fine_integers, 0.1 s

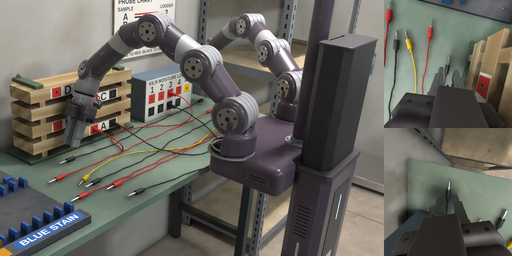R 592 -430 52, 23 -9 -97, -90 -38 -18, 28. L 528 355 64, -2 38 -93, 100 3 0, 24. Base. Camera -514 1204 651, 53 -76 -37, -80 -60 7
59161,-42952,5175,-25402,17090,-3747,2768,52845,35545,6402,-19724,-20405,-3814,2368,0,0,0

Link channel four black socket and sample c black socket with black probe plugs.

59681,-42826,3151,-25396,17081,-3778,2768,52953,35375,5318,-19767,-20377,-3817,2368,14,1,1
